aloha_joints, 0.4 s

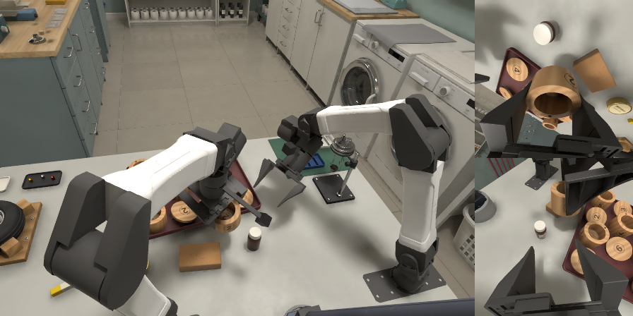R joints 26 23 100 60 39 70, 298 -9 119, -36 69 -63, 76 61 23, 75. L joints 40 -10 117 58 99 71, 263 111 108, 30 -5 -95, -50 84 -20, 74. Camera -159 224 690, 71 -22 -67, -24 -97 6
[0.696, -0.178, 2.041, 1.014, 1.725, 1.240, 0.99, 0.452, 0.397, 1.737, 1.042, 0.685, 1.223, 1.00]

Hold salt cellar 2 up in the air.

[0.788, -0.140, 2.029, 0.968, 1.748, 1.290, 0.91, 0.481, 0.473, 1.814, 0.859, 0.473, 1.422, 1.00]
